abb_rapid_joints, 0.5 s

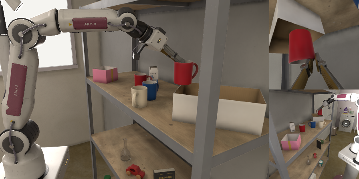R joints -1 7 82 20 39 -25, 661 72 1326, 79 23 -57, -28 96 0, 8. Camera 398 -757 1460, 9 95 -29, 100 -10 -1
MoveAbsJ [-1.0,7.2,81.8,20.2,38.8,-24.9], vmax, fine, tool0;
g_MoveTo 8.2;

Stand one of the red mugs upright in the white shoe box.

MoveAbsJ [2.9,11.3,76.9,24.2,40.9,-30.1], vmax, fine, tool0;
g_MoveTo 0.0;
